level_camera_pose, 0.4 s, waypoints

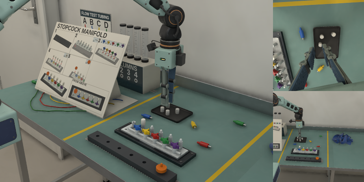R 103 450 970, -1 100 -1, 52 1 86, 25. Base. Camera 520, 0 40 92, 100 1 0
R526612492499600499552501586025 B500500500

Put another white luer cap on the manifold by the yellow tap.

R527616494500600500531500595025
